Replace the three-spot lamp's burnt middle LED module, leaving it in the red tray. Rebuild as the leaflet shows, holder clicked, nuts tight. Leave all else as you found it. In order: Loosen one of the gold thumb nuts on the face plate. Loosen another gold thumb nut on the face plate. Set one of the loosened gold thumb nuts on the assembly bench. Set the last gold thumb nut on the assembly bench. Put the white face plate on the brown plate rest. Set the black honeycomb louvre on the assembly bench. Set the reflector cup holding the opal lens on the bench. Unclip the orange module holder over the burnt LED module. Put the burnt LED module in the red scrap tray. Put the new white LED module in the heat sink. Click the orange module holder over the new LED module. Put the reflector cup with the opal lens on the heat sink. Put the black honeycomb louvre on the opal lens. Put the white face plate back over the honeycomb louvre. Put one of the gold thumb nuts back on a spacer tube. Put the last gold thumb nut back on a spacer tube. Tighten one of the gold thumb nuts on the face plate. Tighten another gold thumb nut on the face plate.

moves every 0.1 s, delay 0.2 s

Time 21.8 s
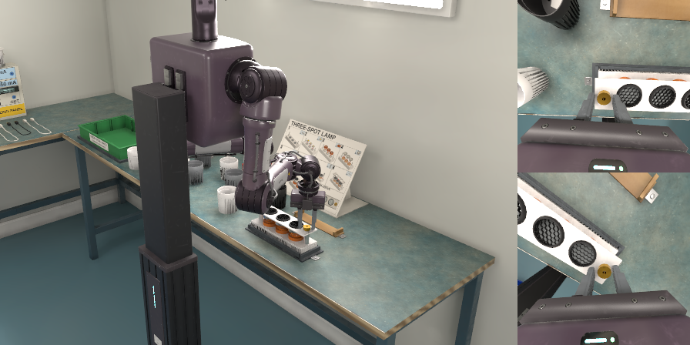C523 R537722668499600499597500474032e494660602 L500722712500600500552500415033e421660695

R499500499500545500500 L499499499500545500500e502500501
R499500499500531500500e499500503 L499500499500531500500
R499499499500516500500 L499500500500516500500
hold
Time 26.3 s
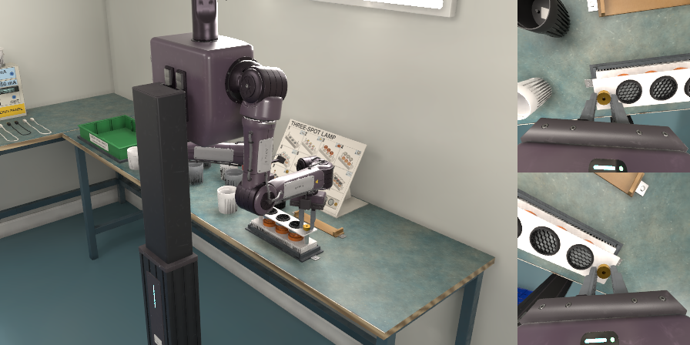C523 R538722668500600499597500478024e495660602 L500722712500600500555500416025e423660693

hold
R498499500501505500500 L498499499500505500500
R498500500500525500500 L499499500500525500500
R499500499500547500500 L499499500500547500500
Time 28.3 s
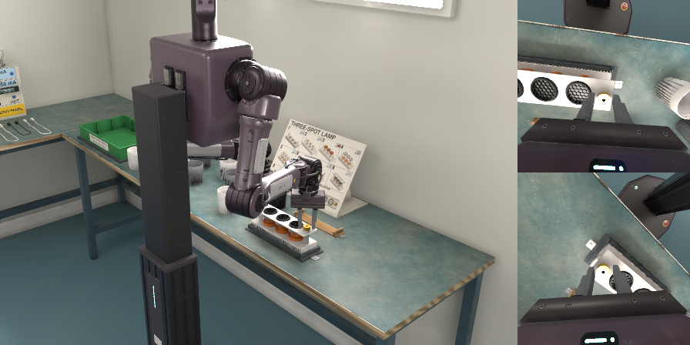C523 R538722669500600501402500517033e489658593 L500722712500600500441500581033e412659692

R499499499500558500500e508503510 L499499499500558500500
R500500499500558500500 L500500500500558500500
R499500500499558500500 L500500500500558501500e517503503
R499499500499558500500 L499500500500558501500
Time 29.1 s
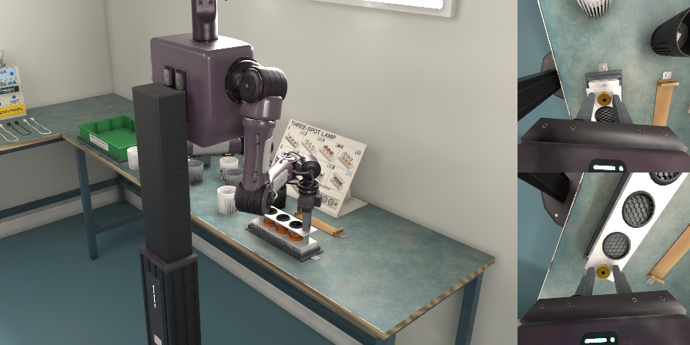C523 R538722668500600500538500593033e493660600 L500722712500600500591500540033e420660694

R499499499500558500500e500500501 L498500498500558500500e500500500
R499500500500558500500e499501501 L499500499500558500500e501501500
R499500500500558500500e500500501 L500500500500558500500e501500500
R500499499500558500500e499500502 L500500500500558500500e501500501
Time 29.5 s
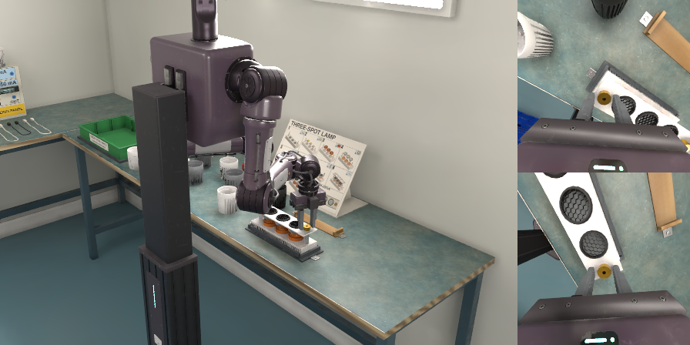C523 R537722668499600499596501529033e494660601 L500722712500600500589500455033e422660694

R500499499500558500500e498500502 L500499500500558500500e501500501
R499500500500556500483e499500503 L499499499500556500484e502500501
R498500500500545500500 L499499499500545499500
R499499499500531500500e500500502 L499500500500531500500e502500502
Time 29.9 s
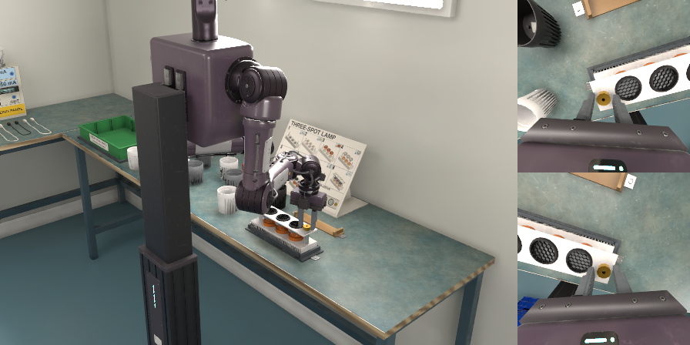C523 R538722668499600500583501444033e494660602 L500722712499600500522500402033e422660694

R500499499500516500500 L499500500500516500500
R499499500500505500500
L499499499500501500500
hold
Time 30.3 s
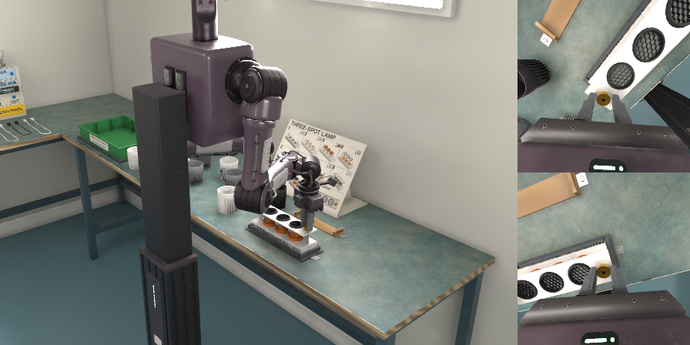C523 R538722668499600500546501411024e493660602 L500722712500600500473500404026e422660695

hold
L499499499500500500490
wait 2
R499499500500485500500 L499499499500486500500
R499499500500469500500 L499499499500470500500
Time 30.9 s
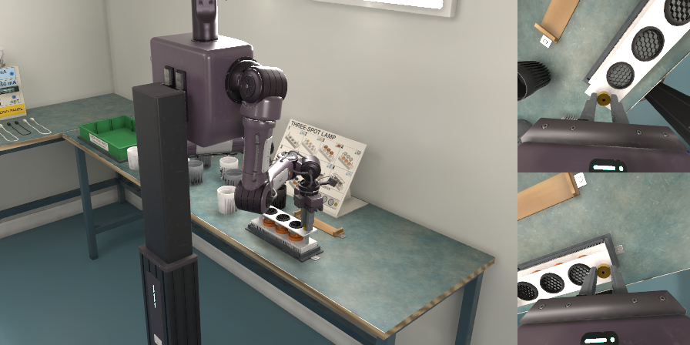C523 R538722668499600500546501411024e493660602 L500722712500600500471500404025e422660695

R499499500500457499500 L499499499500457500500
R499499500501449500500 L499499499500448500500
R499499500501445500500 L499499499500444500500
R499499500500444500500 L499499499500444500500
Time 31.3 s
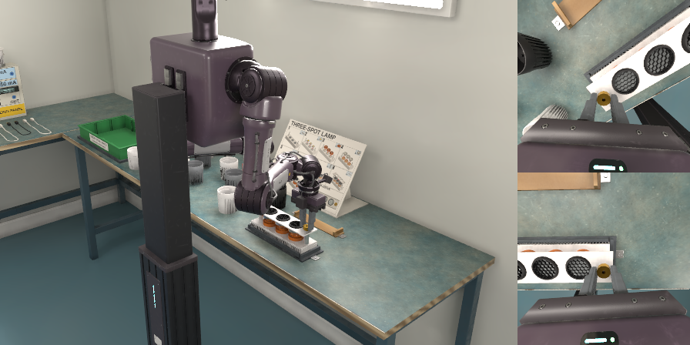C523 R538722668499600500577501436024e493660600 L500722712500600500511500401025e420660694

R499499500500444500500 L499499499500444500500
R499499500501445500500 L499499499500443500500
R499499500501445500500 L498499499500443500500
R499499500500445500500 L498499499500444500500
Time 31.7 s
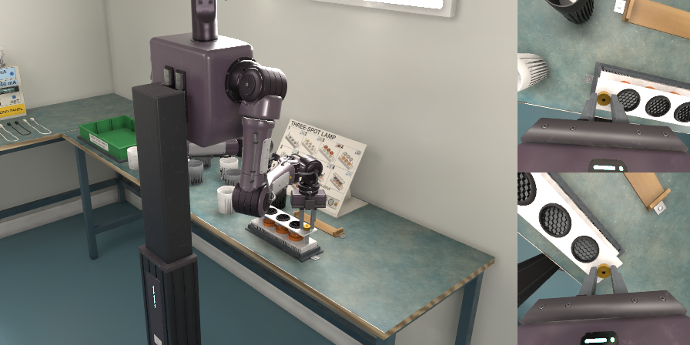C523 R538722668500600499599501516024e492659595 L500722712500600500581500442025e416660692

R499499500500444500500 L498499499500444500500
R499499500500444500500 L498499499500443500500
R499499500501444500500 L498499499500443500500
R498499500501444500500 L498499499500443500500
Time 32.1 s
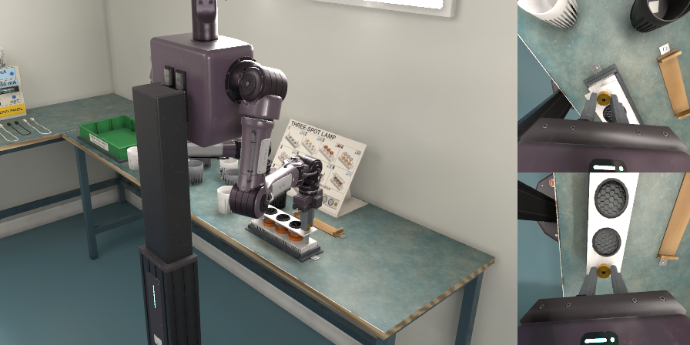C523 R538722668500600499553501584024e490658593 L500722712500600500597500523025e413659691

R498499500500444500500 L498499499500443500500
R498499500500445500500 L498499499500444500500
R498499500500445500500 L498499499500444500500
R498499500500444500500 L498499499500443500500
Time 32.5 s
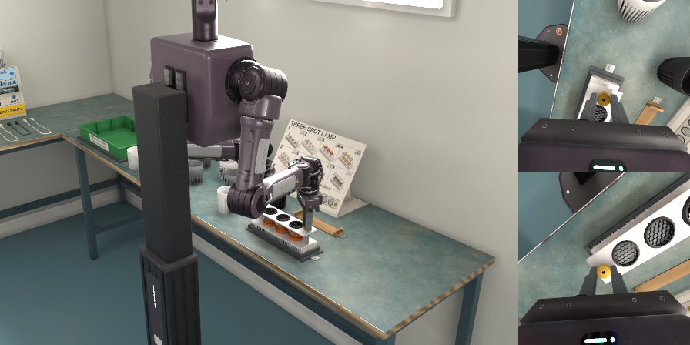C523 R538722668500600500471500596024e489658592 L500722712500600500546500589025e412659692

R498499500500445500500 L498499499500443500500
R498499500500445500500 L498499499500444500500
R498499500500445500500 L499499499500444500500e513502503
R498499500501444500500e506503513 L499499499500443500500
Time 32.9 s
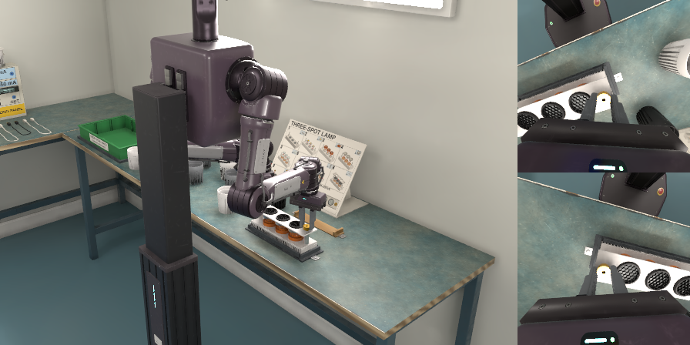C523 R538722668501600500409500542024e490658593 L500722712500600500464500593025e413659692

R498499500501444500500 L499499499500444500500
R499499500500444500500 L499499499499444500500
R499499500500445500500 L498499499499443500500
R499499500500445500500e506501509 L498499499500443500500e511501501
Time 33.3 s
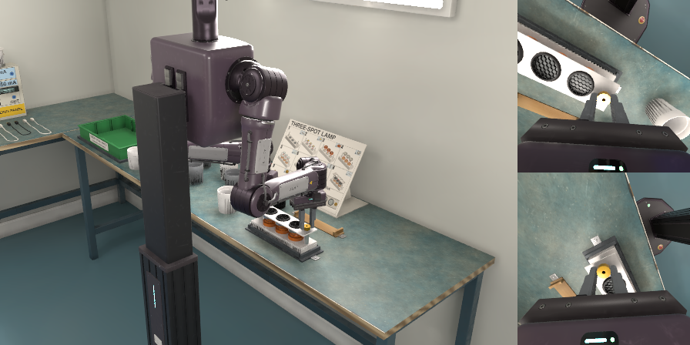C523 R538722668500600501405500469024e492659597 L500722712500600500410500544025e418660694

R499499500500444500500e502500504 L498499499500444500500e505500502
R499499500500444500500e501500503 L498499499500444500500e502500502
R499499500501445500500e500501502 L498499499500444500500e501500502
R499499500501444500500e499501502 L498499499499444500500e501501502
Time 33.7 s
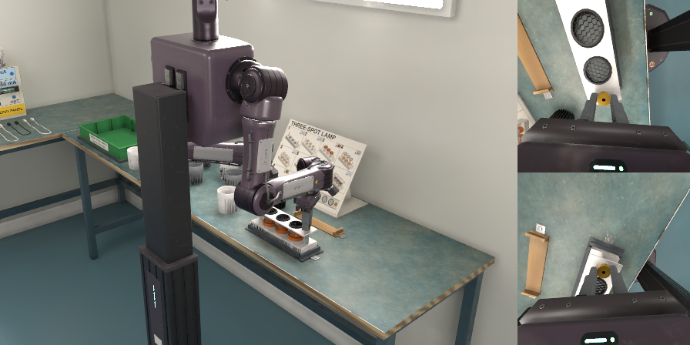C523 R537722668499600500471500404024e494660601 L500722712500600500413500452025e421660693

R499499500501444500500e500501502 L498499499500444500500e500500502
R499499500501444500500e501500501 L498499499500444500500e500500502
R499499500501444500500e501500500 L498499499500444500500e501500501
R499499500501446500500e502500502 L498499499500445500500e502500502
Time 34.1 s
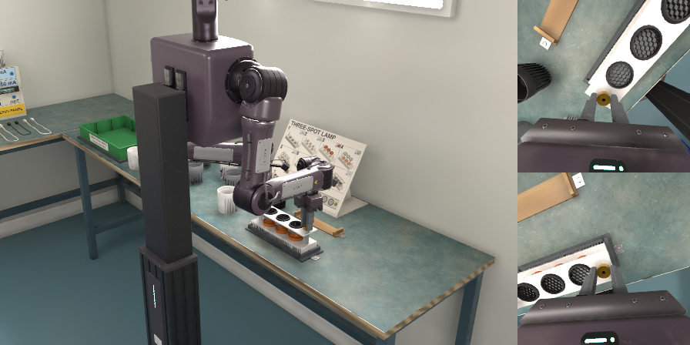C523 R538722668499600500544500410024e493660602 L500722712500600500469500405025e422660694

R499499500501454500500e503501503 L498499499499453500500e502500501
R499499500501464500510 L498499499500464500510
R499499500500480500509 L498499499500480500508
R499499500500494500500 L498499499499493500500
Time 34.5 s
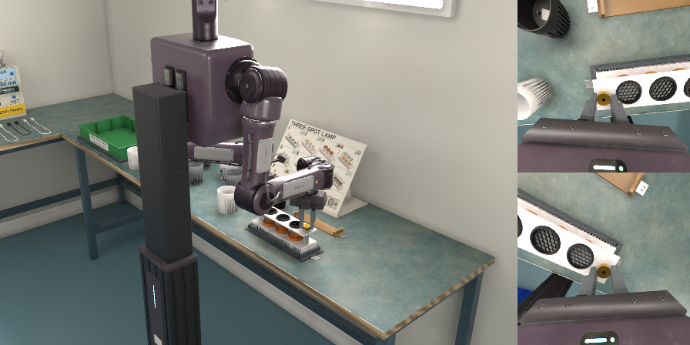C523 R538722668499600499597500477024e494660602 L500722712500600500555500416025e422660694

hold
R499500500500505500500 L499499500500505500500
R499500500500526500500 L500499500500526500500
R499500500500547500500 L500499500500547500500
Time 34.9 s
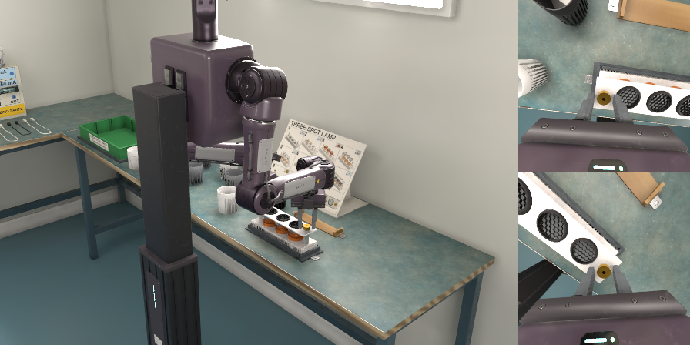C523 R537722668499600499600500496033e495660603 L500721712500600500569500428033e423661694

R499499499500557500500 L498499500500556500500
R498499499500558500500 L498499499500558499500
R498499500500558499500 L499499500500558499500
R500499500500558499500 L499500500500558500500
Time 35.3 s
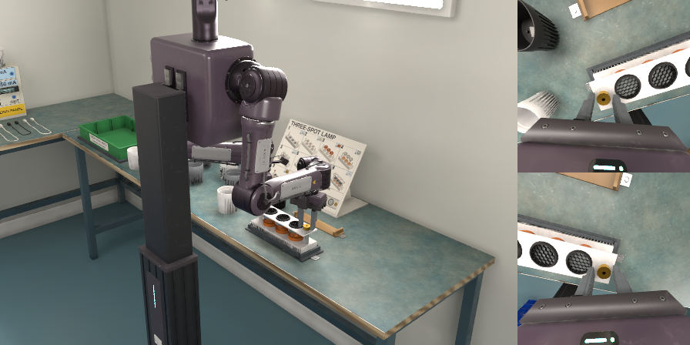C523 R538722668499600500580501440033e492660600 L500721712499600500517500401033e419660695

R500500499500558500500 L500500500500558500500
R500500499500558500500 L500500499499557500500
R499499500500558500500 L499499499499557499500
R499499500500557499500 L499499499500557499500
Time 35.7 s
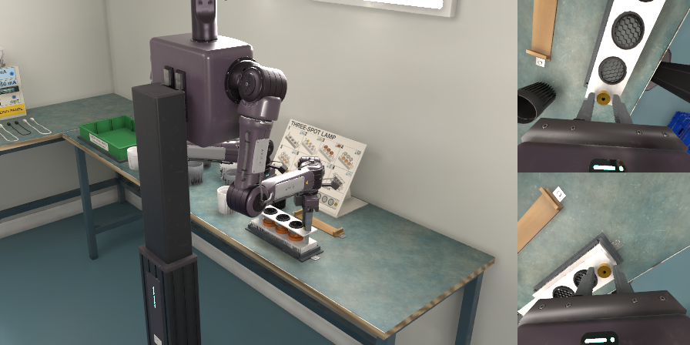C523 R537722668499600500503500400033e489659596 L500721712499600500434500425033e415660694

R499500499499558499500 L499500499500558500500
R500500499499558500500 L499500500500558500500
R500499500500558500500 L500499500499557500500
R499499500500558500500 L500499499499557500500
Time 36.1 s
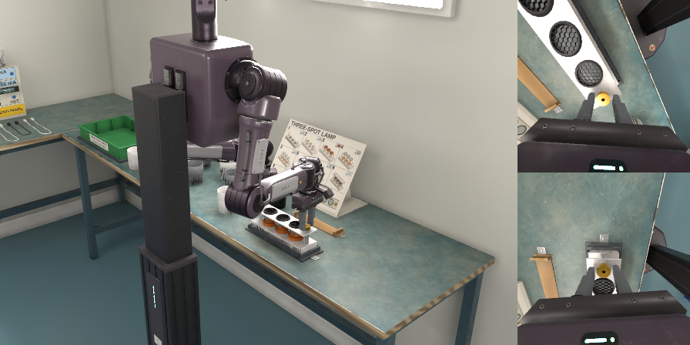C523 R537722668500600501424500435033e488658593 L500721712500600500400500504033e412659693

R499499499500558500500 L499500499500557499500
R499499499500558500500 L498500499500557499500
R500499500500558500500 L499499500500558500500
R500500500499558500500 L500499500500558500500
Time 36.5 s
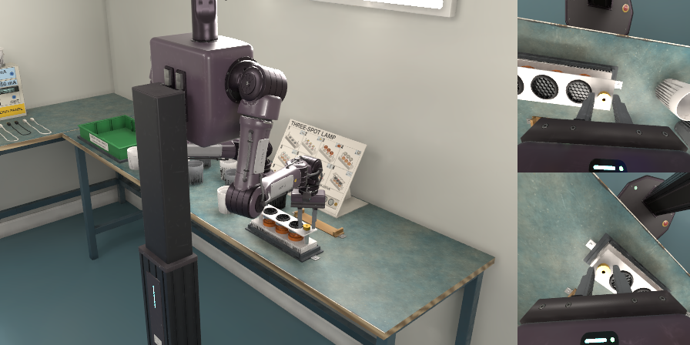C523 R538722668500600501402500518033e488658593 L500722712500600500439500579033e412659691

R499500500499557500500e510503509 L500500500500557500500
R499500499500557500500 L500500499500557500500e513502502
R499499499500558500500 L500499499500558500500
R499499499499558500500 L498500499500558500500
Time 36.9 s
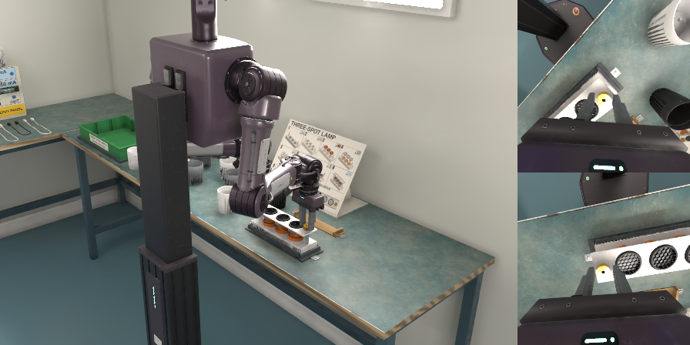C523 R538722669500600500452500588033e491659595 L500722712500600500523500597033e414660691

R499500499499558500500 L499500499500557500500
R500499499500558500500 L499499499500557500500
R499499500500558500500e504501507 L500499500500557500500e509500502
R499500499499558500500e503500501 L499500499500558500500e504500500
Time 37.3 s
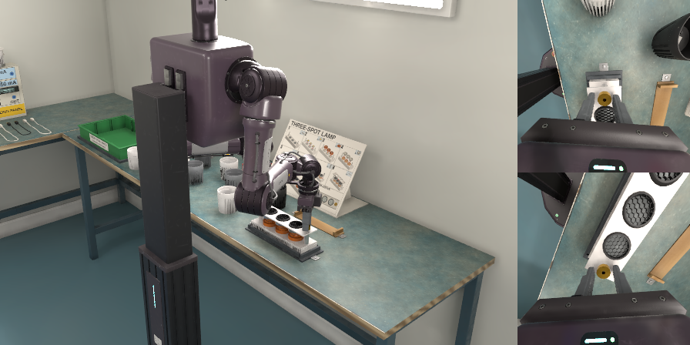C523 R537722668500600500538500593033e494660599 L500722712500600500590500544033e419660693

R499500498499558500500e502500501 L499499499500558500500e503500499
R499499499500558500500e500500502 L499499499500557500500e502500500
R499499500500558500500e499500502 L499500499500557500500e501500500
R500500500500558500500e499500502 L499500500500558500500e500500500
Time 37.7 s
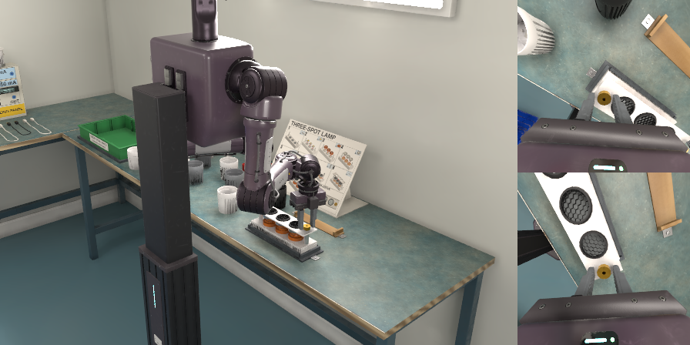C523 R537722668499600499596501529033e495660601 L500721712500600500591500459033e422660694

R500500499500558500500e499500501 L499500500500558500500e501500501
R499499499500556500483e499500502 L500499500500556500484e501500501
R499499500500545500500 L500499499500545500500
R499500500500531500500e501500502 L499499499500531500500
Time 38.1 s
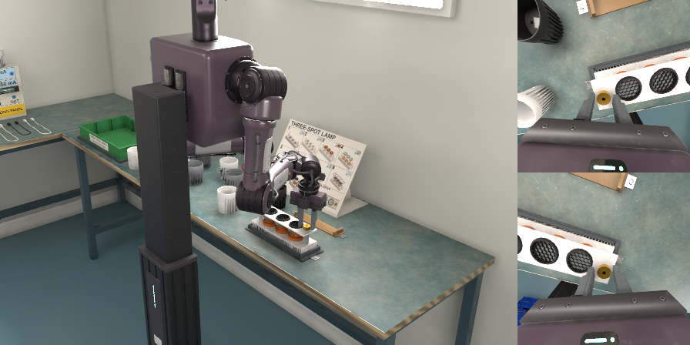C523 R538722668499600500583501445033e494660601 L500722712500600500527500404033e422661694

R499500500500516500500 L499500500500516500500e501500502
R499499499500505500500
R498499500
hold
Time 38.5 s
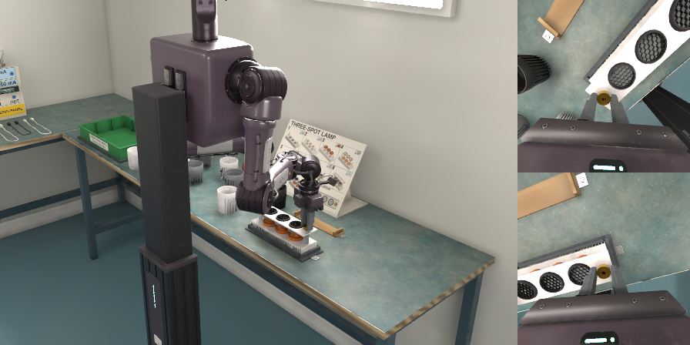C523 R538722668499600500546501411024e494660602 L500721712499600500477500403025e423661694

hold
hold
R498499500500485500500 L499500498500485499500
R498499500500468500500 L499500498500469499500
R498499500500455500500 L499500498500456500500
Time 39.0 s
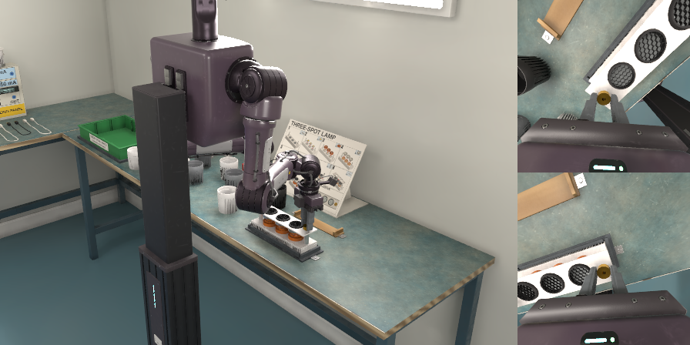C523 R538722668499600500546500411024e494660602 L500721712499600500477500403025e422660694

R498499500500446500500 L499500498500447500500
R498499500500442500500 L499500498500442500500
R498499500500441500500 L499500498500441500500
R498499500500441500500 L499499498500441500500
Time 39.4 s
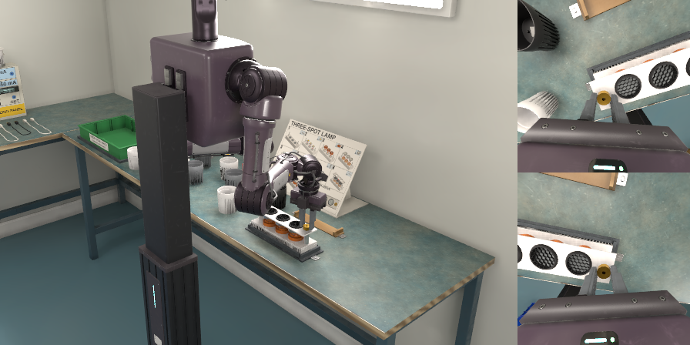C523 R538722668499600499589500455024e493660598 L500721712500600500537500407025e418660693

R498499500501441500500 L499499499500442500500
R498499500501441501500 L499499499500442500500
R498499500500442501500 L499499499500441500500
R498499500500442500500 L499499499500441500500
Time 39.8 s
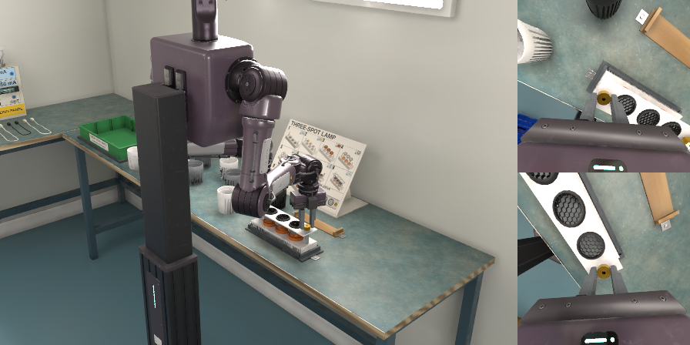C523 R538722668500600499591500541024e491659594 L500721712500600500595500470025e414659692

R498499500500442500500 L499499499500441500500
R498499500500442500500 L499499499500442500500
R498499500500442500490 L499499499500442500500
R498499500500442500500 L499499499500441500500
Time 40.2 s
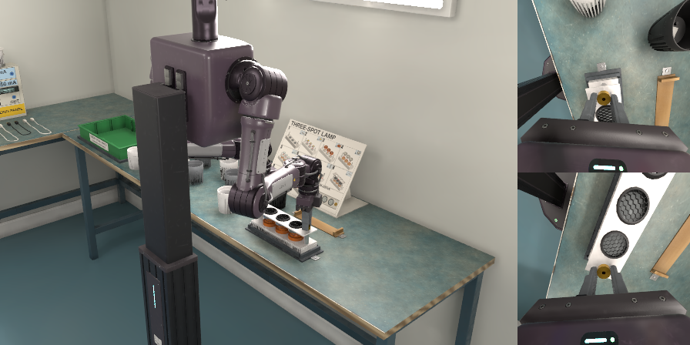C523 R537722668500600500526500597024e490658592 L500721712500600500584500555025e412659692

R498499500500442500500 L499499499500441500500
R498499500500442500500 L499499499500441500500
R498499500500443500500 L498499499500441500500
R499499500500443500500 L498499499500441500500
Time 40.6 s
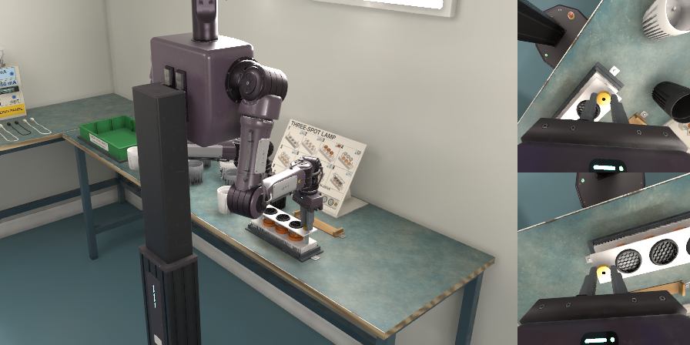C523 R537722668501600500441500581024e489658592 L500721712500600500512500599025e412659692

R499499500501442500500e503503513 L498499499500442500500
R499499500501442500500 L498499499500442500500e513502503
R499499500500442500500 L498499499500441500500
R499499500500442500500 L498499499500441500500
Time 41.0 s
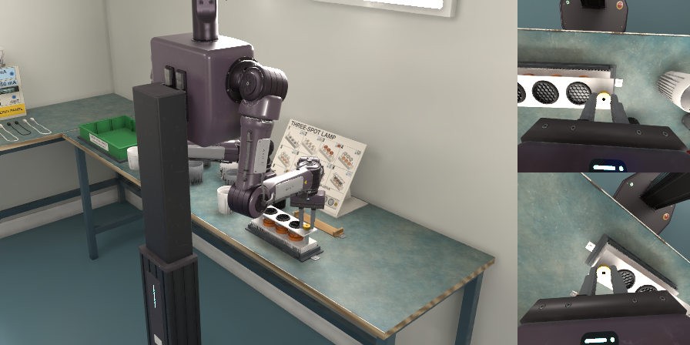C523 R538722668500600501400500506024e490659595 L500721712500600500431500572025e414660693

R499499500500443500500 L498499499500441500500
R499499500500442500500e505502511 L498499499500441500500
R499499500500442500500e501501506 L498499499500442500500e507501502
R498499500500442500500e499501504 L498499498500442500500e501500501
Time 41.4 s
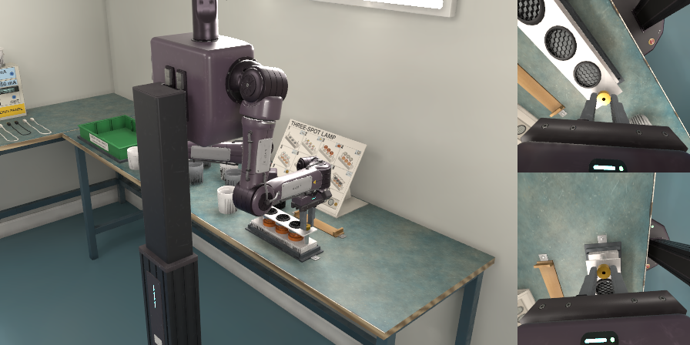C523 R538722668500600501424500434024e493660600 L500721712500600500400500504025e420660694

R498499500500442500500e500501504 L498499498500442500500e500500502
R498499500500442500500e499501503 L498499498499442500500e501500501
R499499500501443500500e499500503 L498499499500442500500e500500500
R499499500501442500500e500500503 L499499499500442500500e500500501
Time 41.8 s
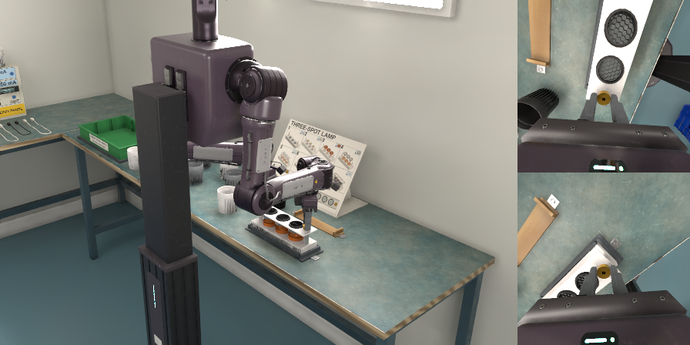C523 R538722668499600500514500401024e493660601 L500721712500600500443500418025e421660694

R499500500500443500500e500500502 L499499499500444500500e501500501
R498500500500452500500 L499499499500452500500e502500501
R498499500500464500500e501500502 L499499499500464500500
R499498500500479500500 L499498499500480500500
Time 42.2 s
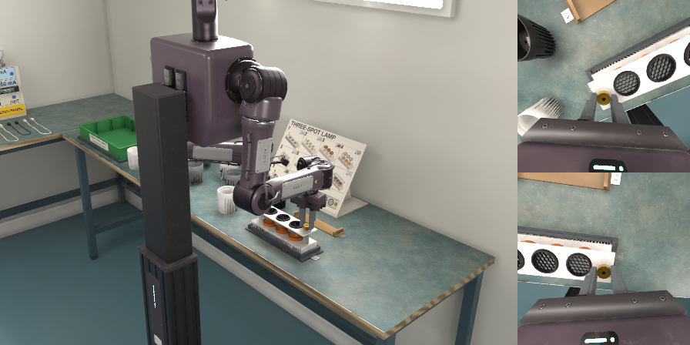C523 R538721668499600500579501439024e493660602 L500721712500600500516500401025e421660695

R499496500 L498496499500493500500
hold
hold
hold
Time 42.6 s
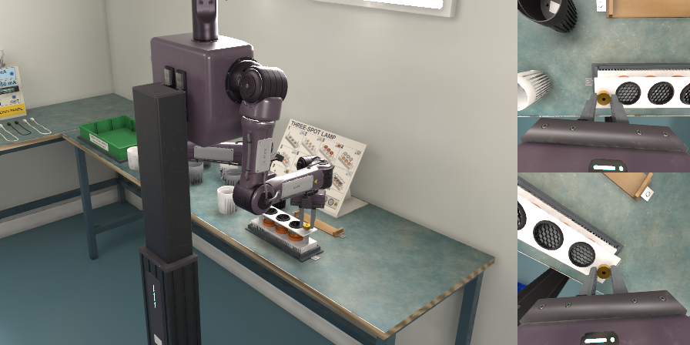C523 R538721669499600499598501480024e493660603 L500720712500600500558500418025e422660696

R499497499 L499497500
R499494498500502500500 L498495500500503500500
R501493492500513500500 L493494502500517500500
R505494484500525500500 L488495504500533500500
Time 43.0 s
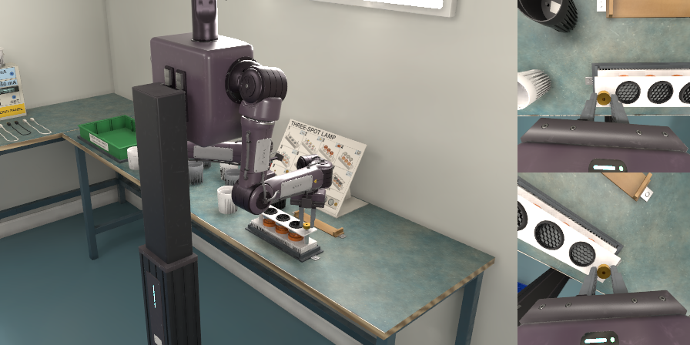C523 R538720668499600499598501479024e492660603 L499720712500600500558500418025e422660697

R508495476500537500500 L484496505500542500500
R510497471500544500500 L483497505500545500500
R511500469500546499500 L482498505500546500500
R511503469499547499500 L483499505500546499500
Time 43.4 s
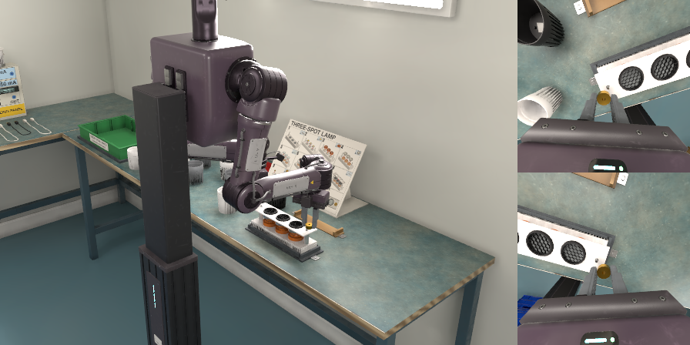C523 R540718662499600500584501446024e485659603 L495718714499600500518500402025e415660699

R510508471499546500500 L483500506500546499500
R508513477500544500500 L483500506500545500500
R506520485500543499500 L483500506500546500500
R503526492500543499500 L482501505500546500500
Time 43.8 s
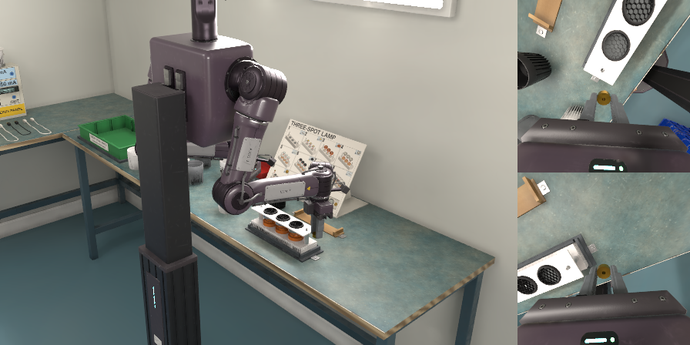C523 R544720649498600500529501404024e479657597 L488718716500600500450500413025e405657692

R500530497500544500500 L482503505500546500500
R499532499500545500500e503499494 L483504505500546500500
R499532500500540499500e502500499 L484507505500546500500
R499529500500532499500 L486510505500546500500
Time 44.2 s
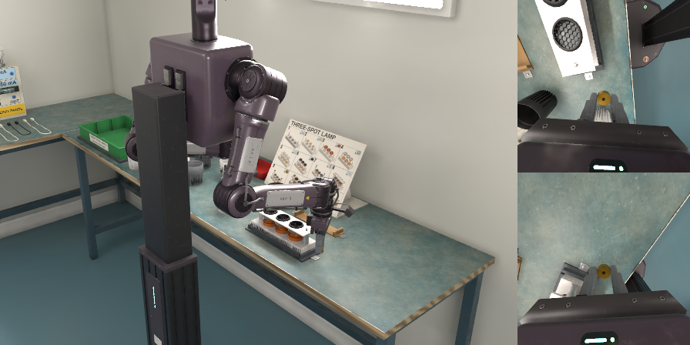C523 R546731645499600501463500407024e481656589 L480718719500600500406500466025e399654685

R499521500500518499500 L490513503500546500500
R499512500500506500514 L494515502500546500500
R500505499 L496517500500546500500
L499517499500545499500
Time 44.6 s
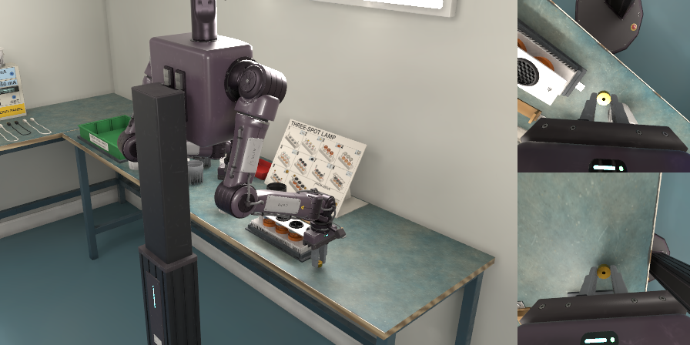C523 R546743645500600501424500435024e482656590 L475723721500600500407500536025e397652679

L499517500500545499500e498503516
L499517500500546500500e497503522
R499500500 L499517500500546500500
R499498500 L500518499500545500500
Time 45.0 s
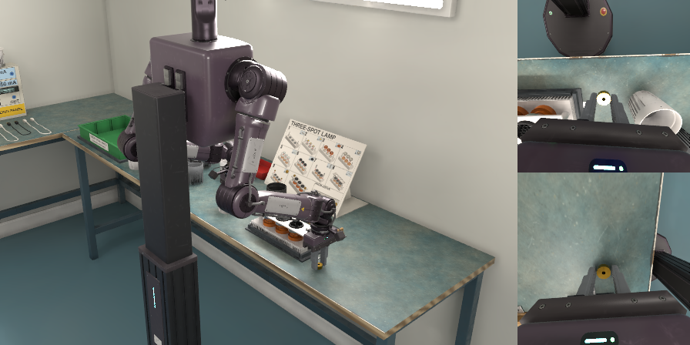C523 R546745645499600501424500435037e483656590 L474731721500600500452500588025e396653682

R500490499 L500520499500541500500
R499479499 L499521500500534500500
R499465499 L498517500500520500500
R499456500500500500540 L499511500500507499513
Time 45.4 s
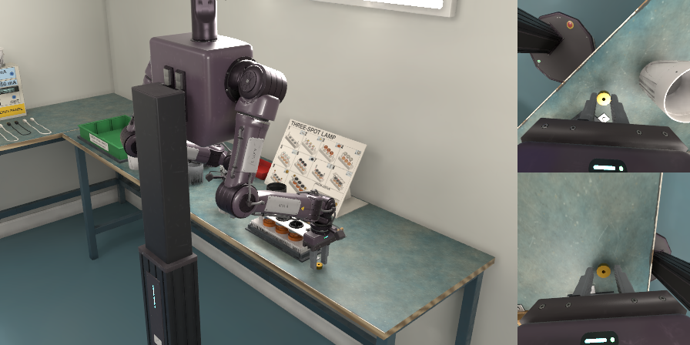C523 R546743645499600501424500435038e482656590 L474739721500600500518500598025e395654695

R498458501500500500540 L500505498
R497466503500500500540 L500501499500499500500
R493475510499500500540
R488481520499500500529
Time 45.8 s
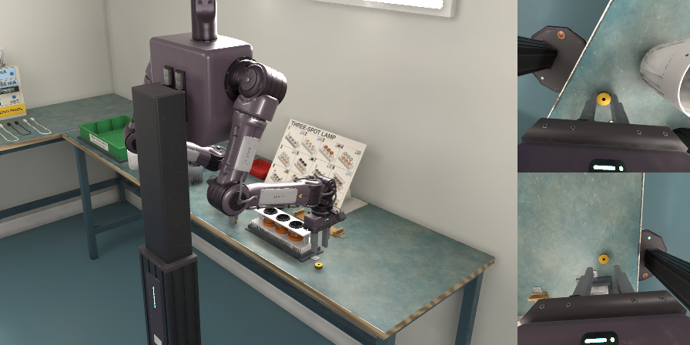C523 R546726645500600501424501435038e476654591 L474745721500600500536500593025e396653701

R482488531
R475493540 L499497499
R471497543 L499490499
R471499544 L499482499
